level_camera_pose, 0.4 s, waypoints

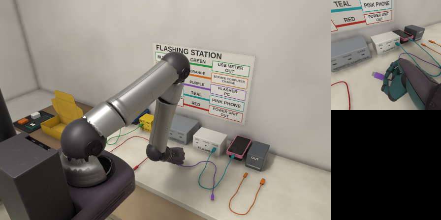R 20 751 929, -20 78 60, 97 6 24, 0, tips 17 39 106, 19 55 108, 6 45 63, -10 43 56, -22 42 52. Base. Camera 1723, -1 47 88, 100 2 0
R505688482480578560597506524000t500500500i500500500m500500500r500500500l500500500 B500500500

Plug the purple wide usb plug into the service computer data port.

R505687491500577564599507491000t500504498i501495497l500500499
